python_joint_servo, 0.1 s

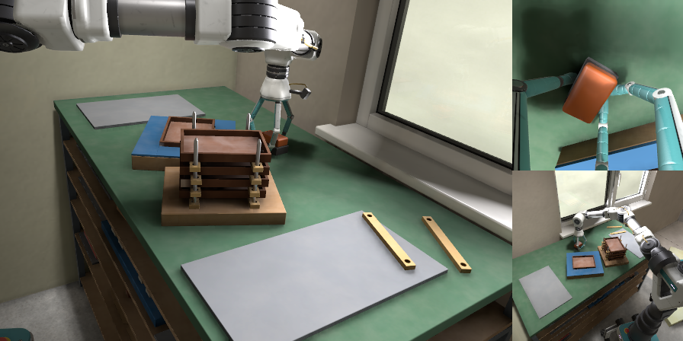R joints 57 95 -70 68 -80 75 28, 369 -728 812, 0 0 -100, -56 83 0, 39, tips 0 -40 199, 10 16 195, -9 17 195. Torso joints 296. Base. Camera -738 -484 1290, 88 -17 -44, -15 -99 8
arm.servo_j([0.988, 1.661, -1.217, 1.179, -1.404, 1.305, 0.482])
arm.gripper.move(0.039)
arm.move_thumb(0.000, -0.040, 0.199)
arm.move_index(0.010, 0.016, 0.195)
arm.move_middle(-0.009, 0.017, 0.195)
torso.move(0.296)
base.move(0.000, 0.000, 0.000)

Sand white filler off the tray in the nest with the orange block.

arm.servo_j([1.006, 1.675, -1.179, 1.191, -1.423, 1.357, 0.485])
arm.gripper.move(0.023)
arm.move_thumb(0.000, -0.004, 0.189)
arm.move_index(-0.006, -0.004, 0.186)
arm.move_middle(0.007, -0.004, 0.186)
